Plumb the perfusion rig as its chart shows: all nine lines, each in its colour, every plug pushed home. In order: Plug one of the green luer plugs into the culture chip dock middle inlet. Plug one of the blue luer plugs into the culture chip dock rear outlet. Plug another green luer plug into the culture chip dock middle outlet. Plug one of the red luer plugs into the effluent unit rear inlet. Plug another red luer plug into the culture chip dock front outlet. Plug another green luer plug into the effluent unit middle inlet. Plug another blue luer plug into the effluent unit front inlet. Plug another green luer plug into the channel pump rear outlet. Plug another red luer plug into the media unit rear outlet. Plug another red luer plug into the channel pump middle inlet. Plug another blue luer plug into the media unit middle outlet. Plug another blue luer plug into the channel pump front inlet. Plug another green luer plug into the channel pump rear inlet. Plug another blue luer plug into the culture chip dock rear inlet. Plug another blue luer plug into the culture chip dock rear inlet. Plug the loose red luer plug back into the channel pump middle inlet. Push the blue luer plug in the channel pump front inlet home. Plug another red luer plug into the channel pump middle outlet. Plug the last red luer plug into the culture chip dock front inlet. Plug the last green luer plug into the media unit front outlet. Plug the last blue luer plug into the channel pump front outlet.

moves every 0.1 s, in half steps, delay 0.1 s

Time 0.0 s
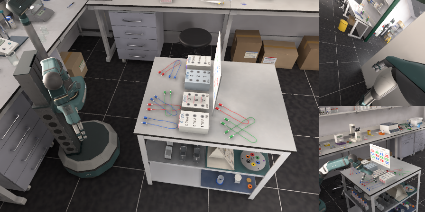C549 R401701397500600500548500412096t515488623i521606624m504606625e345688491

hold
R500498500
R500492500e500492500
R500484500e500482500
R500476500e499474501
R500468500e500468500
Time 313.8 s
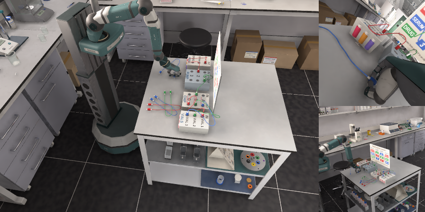C549 R516791576500600500600500490002t518533606i518557608m507543571e471651576

hold
R500500500496494499500
R500500500492488500500
R500500503486480500500
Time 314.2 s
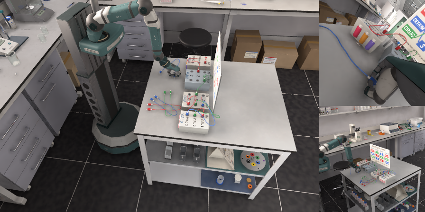C549 R516791576500600498600499493002t518534606i518557608m507543570e471652576

R501500501480472500500
R501500501477470500500
R500500503479470498500
R500500503477470497500
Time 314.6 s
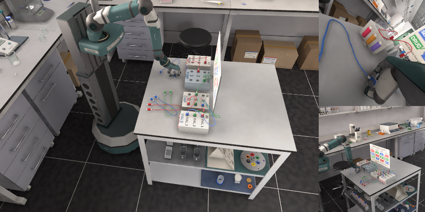C549 R516791576502599484599500512002t518534606i518557608m507543570e471652577

R499502501477470494500
R499502501477472494500
R499502501476472493500
R499502501476472490500
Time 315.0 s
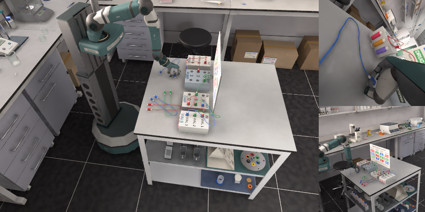C549 R516791575511595470594500533002t518534606i518557608m507543570e471652579

R499502501476474490500
R499502501476474490500
R499502501476476487500
R499502501476476484500
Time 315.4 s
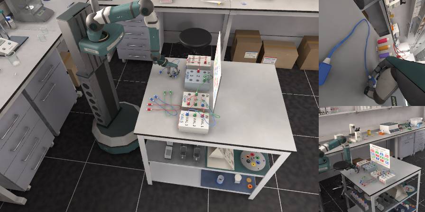C549 R517790575525587458586500551002t518534606i518557608m507543570e472654580

R497504500475478483500
R497504500475478480500
R497504500476480481500t499500500
R497504500480486483500
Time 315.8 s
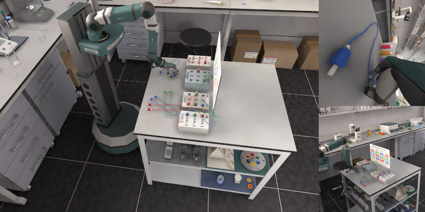C549 R517790575543574449577499564002t518534606i518557608m507543570e473659581

R499504499485490487500
hold
R500502500497498497500
hold
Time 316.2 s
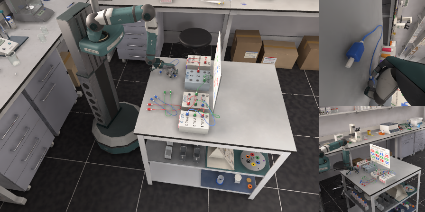C549 R517790575552566445573500569002t517533606i518557608m507543570e474664582

hold
Rt500502500i500497499
Rt501507497i502492496m500500499
R501492499503502500500t502513493i503487492m500500497
R503482500506504500500t502517491i503484490
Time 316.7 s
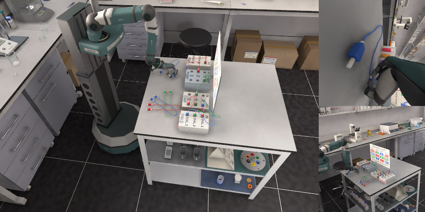C549 R517790575552565445572500569001t517534606i519557608m507543570e474664582

R503466500514510500500m500500497
R506456500521514499500m500500497
R508454500527518496500t502517490m500500497
R508458500530520496500
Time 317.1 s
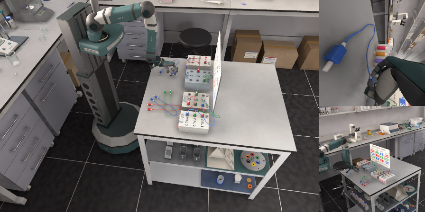C549 R518784575549570448576493564001t517534607i519556608m507544566e473657582

R513460502533522496500m500501498
R516460502533522496500
R517462503533520496500
R517464503533520496500
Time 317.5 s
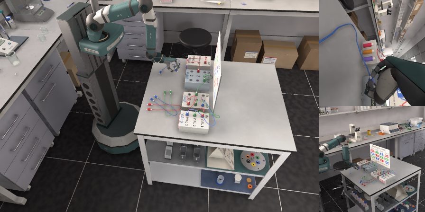C549 R520775576544580459584478549001t517534607i519556608m507544564e470649581

R520464503533520496500
R523466503533520496500
R524468505533520496500
R527470507533518496500
